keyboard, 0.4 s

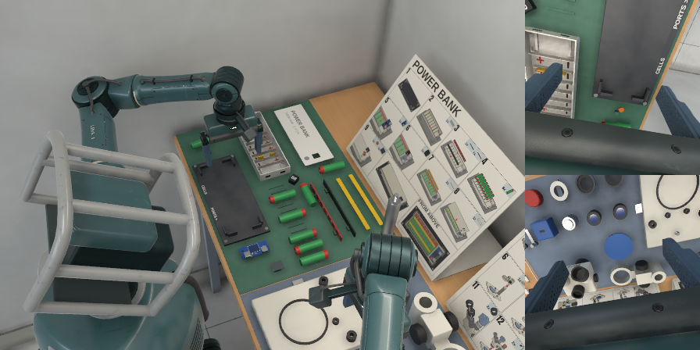R 153 855 415, 0 100 0, -36 0 93, 110. L -78 1025 949, 1 100 -1, -95 1 -32, 110. Base. Camera 1125, -1 76 65, 100 1 0

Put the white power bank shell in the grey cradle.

L> a4 f2 w4 q1
